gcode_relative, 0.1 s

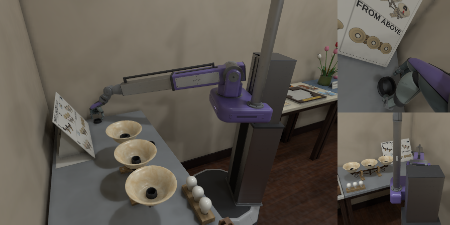R 927 -131 34, 0 0 -100, 100 -5 0, 35, tips 15 10 122, 15 84 123, 7 36 86, -8 32 78, -18 32 70. Base. Camera 447 1177 726, -2 -90 -44, -100 2 1

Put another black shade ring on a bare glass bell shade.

G91 G1 X0.2 Y-0.1 Z-3.5 A0.0 B0.1 C0.3 S24.1
M100 (thumb) 0.0 1.0 0.0
M100 (index) 0.1 -2.8 -0.1
